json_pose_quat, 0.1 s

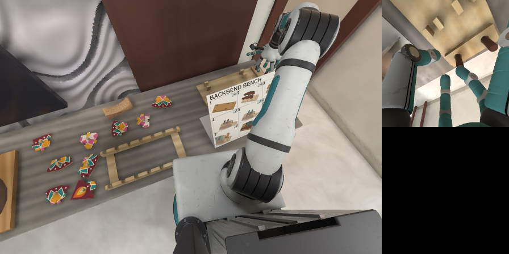R 636 -330 133, 0 0 -100, 20 -98 0, 36, tips 0 -26 147, 113 -37 129, 15 21 147, -15 21 147, -113 -37 129. Base. Camera 4 175 844, 43 -7 -90, -16 -99 0
{"arm": {"position": [0.636, -0.330, 0.133], "rotation": [0.001, 0.995, 0.102, -0.001], "gripper": 0.036, "thumb": [0.000, -0.026, 0.147], "index": [0.113, -0.037, 0.129], "middle": [0.015, 0.021, 0.147], "ring": [-0.015, 0.021, 0.147], "little": [-0.113, -0.037, 0.129]}, "base": [0.000, 0.000, 0.000]}

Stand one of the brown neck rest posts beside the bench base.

{"arm": {"position": [0.646, -0.365, 0.124], "rotation": [-0.002, 0.995, 0.102, 0.000], "index": [0.113, -0.037, 0.128], "little": [-0.112, -0.037, 0.129]}}
